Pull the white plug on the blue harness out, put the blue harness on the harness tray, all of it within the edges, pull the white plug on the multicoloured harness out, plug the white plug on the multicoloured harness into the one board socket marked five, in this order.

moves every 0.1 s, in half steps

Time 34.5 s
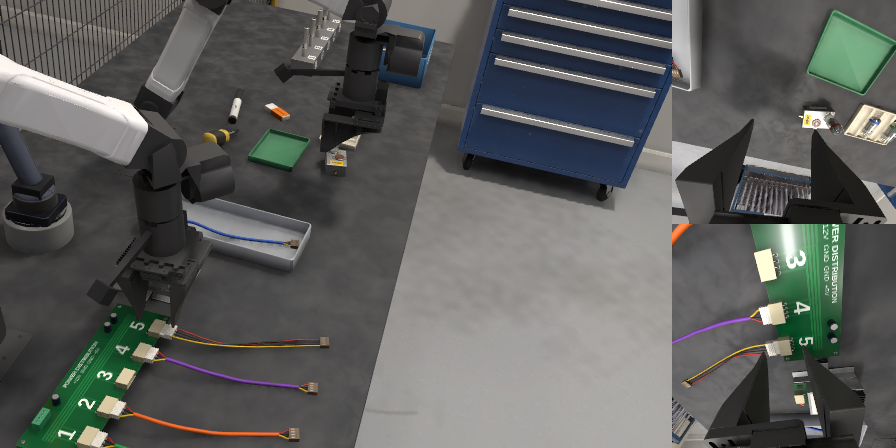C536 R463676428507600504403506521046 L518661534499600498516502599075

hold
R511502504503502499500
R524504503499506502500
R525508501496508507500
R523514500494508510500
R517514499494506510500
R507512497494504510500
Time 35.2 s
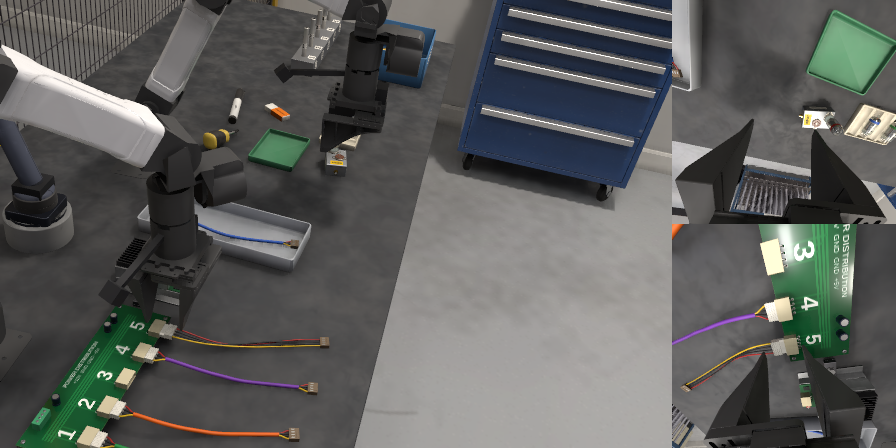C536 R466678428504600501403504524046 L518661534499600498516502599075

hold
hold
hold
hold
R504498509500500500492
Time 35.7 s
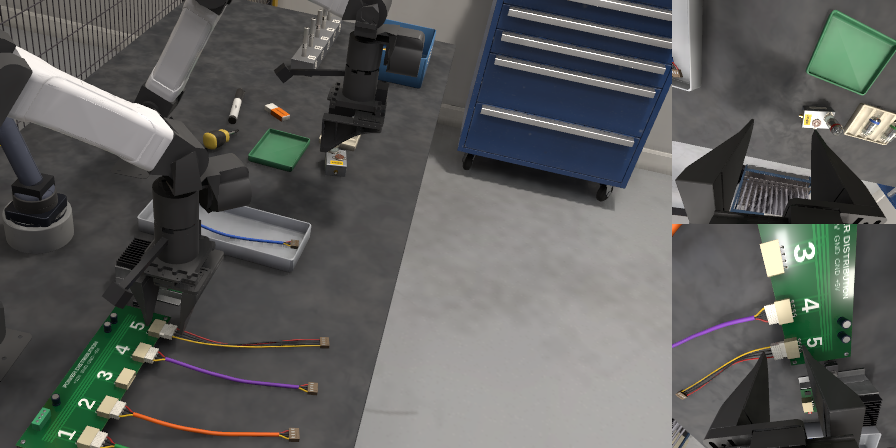C536 R466679428502600500403502524046 L518661534499600498516502599075

R503500514500496500500
R504500516
R505500515500498500462
hold
R515498509
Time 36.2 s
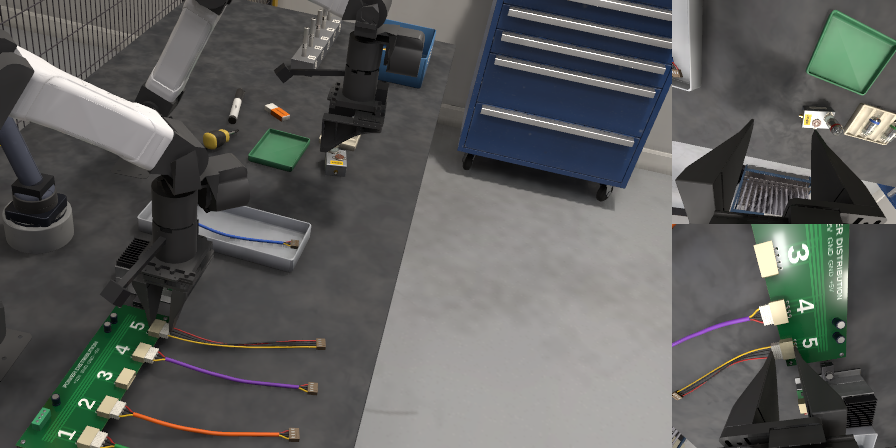C536 R464679429500600499403500523026 L518661534499600498516502599075

hold
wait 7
R509496505498498499510
R502490501497498501500
R491466495496496502500
R484440488495494504500
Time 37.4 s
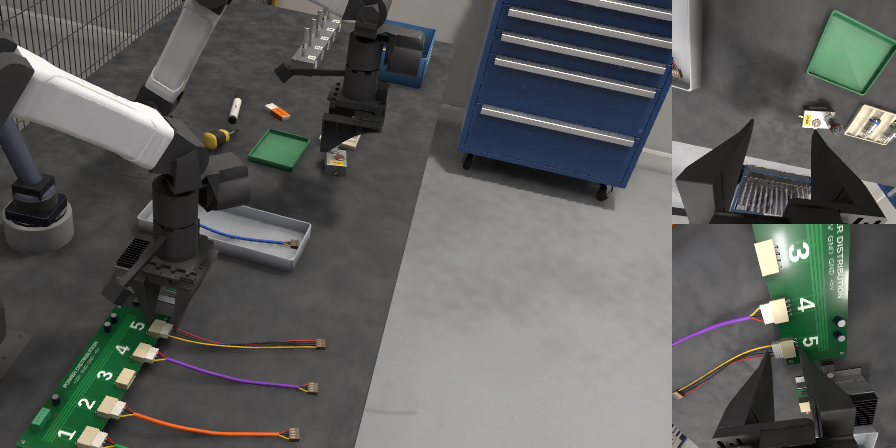C536 R464679429500600499403500523036 L518661534499600498516502599075

R493408484
R511384486500496500500
R532382489
R542398488
R536424487499500502500
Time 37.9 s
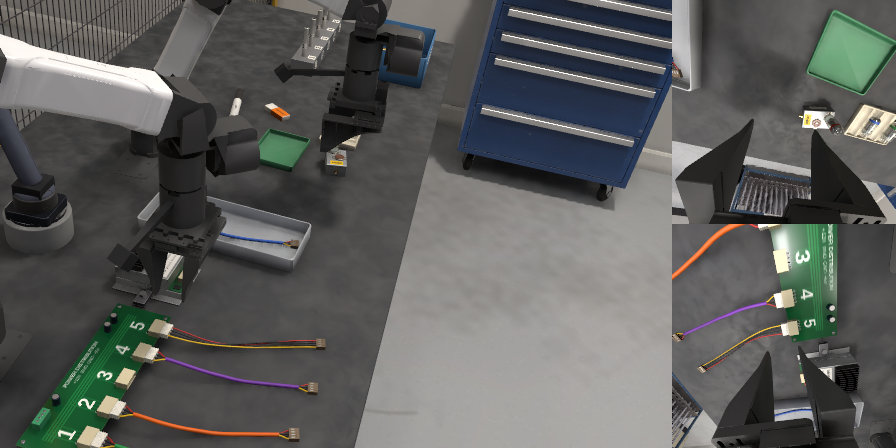C536 R468663429502600501403502523036 L518661534499600498516502599075

R523450488
R511474490496498507500
hold
hold
hold
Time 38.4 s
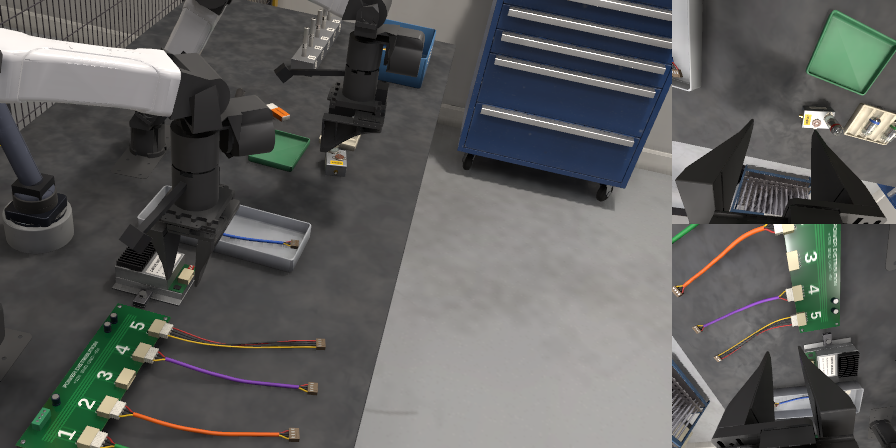C536 R471657428502600500403502523036 L518661534499600498516502599075

hold
hold
hold
hold
hold
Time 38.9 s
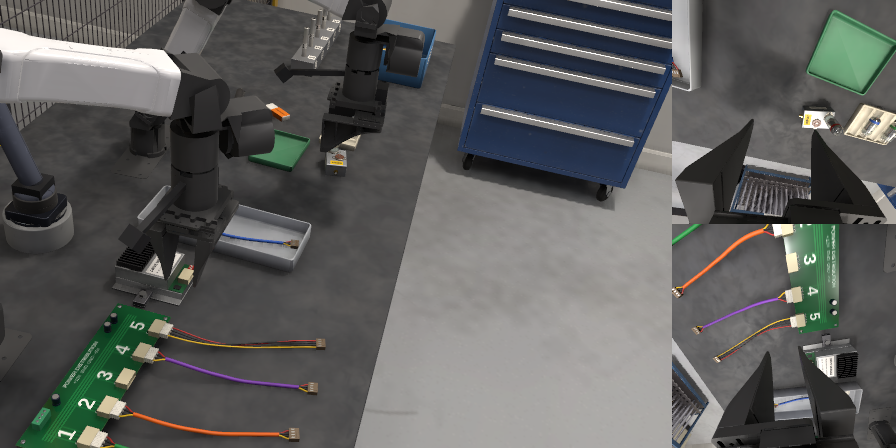C536 R471657428501600500403501523036 L518661534499600498516502599075

hold
hold
hold
hold
hold
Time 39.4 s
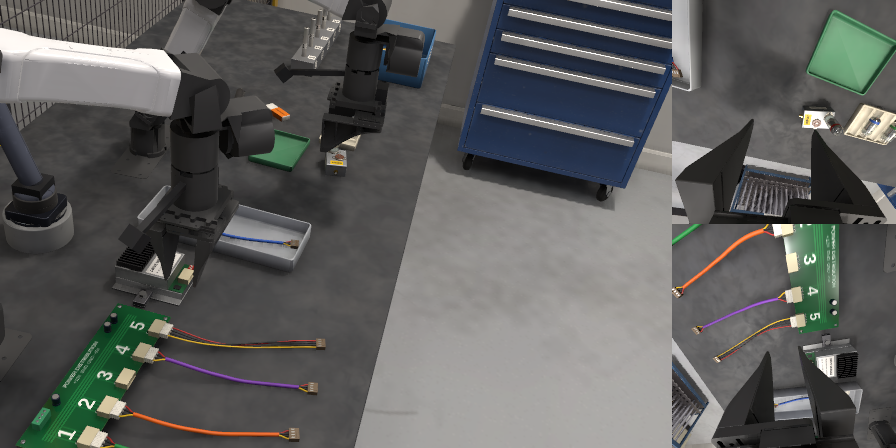C536 R471657428501600500403501523036 L518661534499600498516502599075

done
